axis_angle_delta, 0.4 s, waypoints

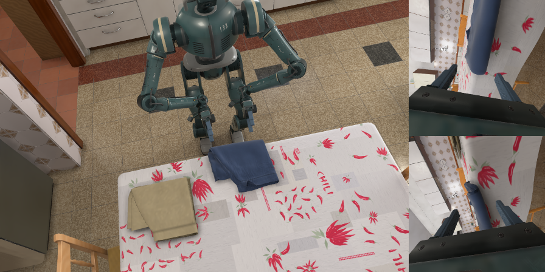R 415 -88 20, 98 7 -19, -19 -2 -98, 84. L 404 125 19, 98 -4 -21, -21 0 -98, 86. Base. Camera 1252 -113 1404, -52 -1 -85, 17 98 -11

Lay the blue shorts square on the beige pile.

right position: 0.4 0.0 -2.4; rotation: 0.06 -1.00 0.00 7.1
left position: 0.3 0.1 -2.4; rotation: -0.01 -1.00 -0.07 7.2
base: 0.0 0.0 0.0
